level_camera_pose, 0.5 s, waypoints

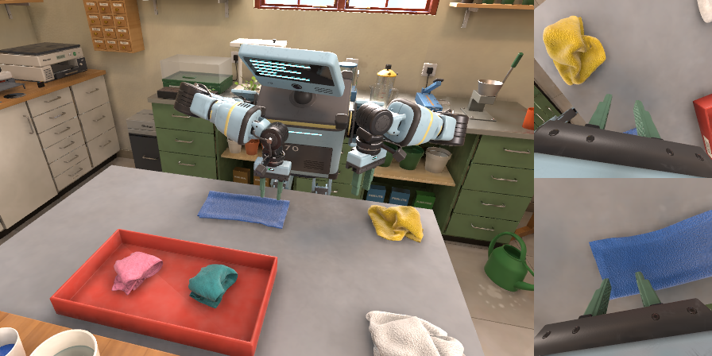R 25 591 909, -3 100 0, -97 -3 22, 44. L 280 492 799, 1 100 0, -80 0 -60, 39. Base. Camera 1476, 1 50 86, 100 -2 0
R506648477497600500403497522044 L570623450501600500420500440039 B500500500

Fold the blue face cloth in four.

R510645474496600500402496521044
